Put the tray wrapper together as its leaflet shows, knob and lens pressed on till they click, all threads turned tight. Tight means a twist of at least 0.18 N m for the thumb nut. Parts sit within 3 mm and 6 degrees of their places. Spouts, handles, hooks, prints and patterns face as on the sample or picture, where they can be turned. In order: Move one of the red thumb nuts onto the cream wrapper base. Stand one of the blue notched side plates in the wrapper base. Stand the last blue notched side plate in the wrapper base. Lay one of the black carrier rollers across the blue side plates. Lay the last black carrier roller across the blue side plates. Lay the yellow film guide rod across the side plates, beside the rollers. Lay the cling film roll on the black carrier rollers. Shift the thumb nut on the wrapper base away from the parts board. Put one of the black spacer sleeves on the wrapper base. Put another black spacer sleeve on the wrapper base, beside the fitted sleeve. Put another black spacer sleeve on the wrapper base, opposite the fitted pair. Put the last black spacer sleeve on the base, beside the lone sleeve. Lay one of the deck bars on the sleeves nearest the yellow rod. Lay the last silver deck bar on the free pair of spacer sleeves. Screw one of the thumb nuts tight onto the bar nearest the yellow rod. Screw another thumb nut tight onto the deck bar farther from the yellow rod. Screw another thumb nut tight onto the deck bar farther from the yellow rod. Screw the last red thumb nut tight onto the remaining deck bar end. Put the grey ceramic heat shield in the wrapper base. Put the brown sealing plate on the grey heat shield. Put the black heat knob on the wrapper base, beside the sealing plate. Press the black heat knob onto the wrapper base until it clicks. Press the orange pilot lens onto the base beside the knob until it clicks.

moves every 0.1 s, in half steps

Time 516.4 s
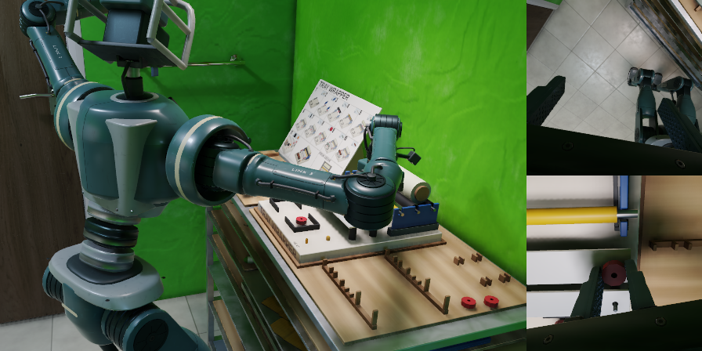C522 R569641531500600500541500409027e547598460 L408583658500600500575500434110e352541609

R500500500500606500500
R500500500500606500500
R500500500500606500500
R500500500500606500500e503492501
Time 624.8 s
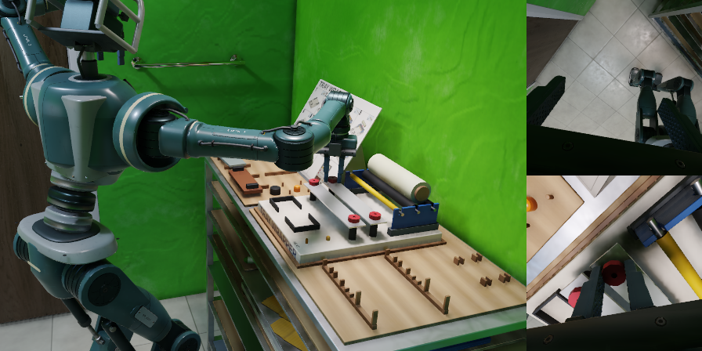C522 R551641586500600500599500483025e518595519 L373583700500600500575500434110e316540651

R500500500499608498500
R500500500499608498500
R500500500499608498500
R500500500499608498500e501496497
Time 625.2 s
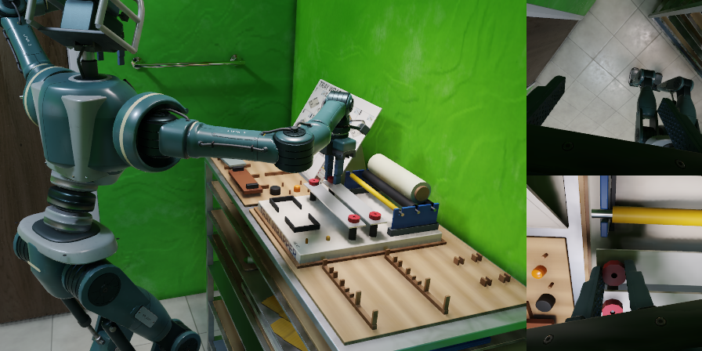C522 R551641586500600500556500417025e518595519 L373583700500600500575500434110e316540651

R500500500499606498500
R500500500500608500500
R500500500500608500500
R500500500500608500500
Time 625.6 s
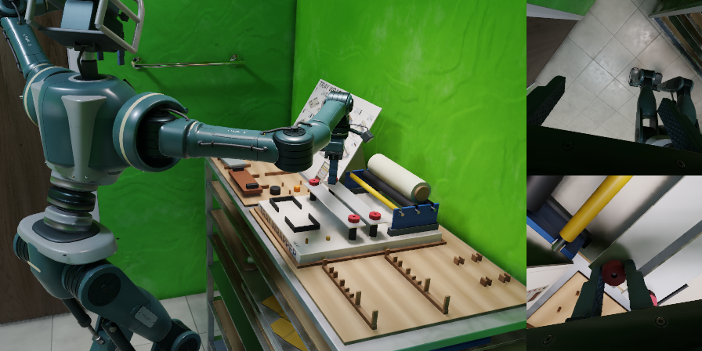C522 R551641586500600500469500405025e518595519 L373583700500600500575500434110e316540651

R500498500498608501500
R500498500498608501500
R500498500500608500500e500494500 Le500500500
R500498500500610500500
